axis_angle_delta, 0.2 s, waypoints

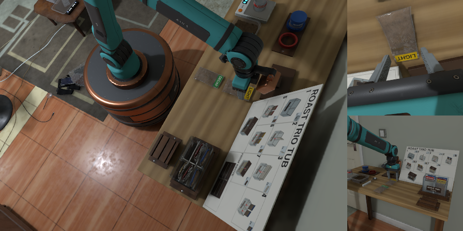R 676 389 813, 8 6 -99, -57 82 0, 66. Camera 984 97 1640, -39 1 -92, 45 87 -18

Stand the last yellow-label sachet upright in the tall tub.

position: 0.0 0.0 -2.0; rotation: -0.12 -0.49 -0.86 0.6
